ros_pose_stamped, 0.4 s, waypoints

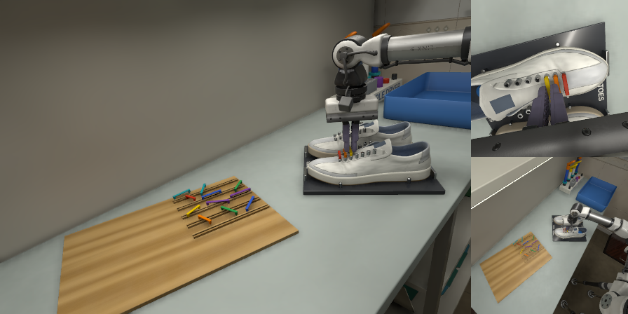R 598 -349 896, 0 -1 -100, 83 56 -1, 5. Base. Camera 261 297 1212, 71 -58 -40, -67 -72 -14
pose: {position: {x: 0.5978, y: -0.3491, z: 0.8964}, orientation: {x: -0.467, y: -0.884, z: 0.003, w: 0.001}}
gripper: {position: 0.0053}
base: {forward: 0.0000, left: 0.0000, turn_left: 0.000}

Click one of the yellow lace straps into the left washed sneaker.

pose: {position: {x: 0.5978, y: -0.3491, z: 0.8954}, orientation: {x: -0.467, y: -0.884, z: 0.004, w: 0.002}}
gripper: {position: 0.0203}
base: {forward: -0.0001, left: 0.0000, turn_left: 0.000}
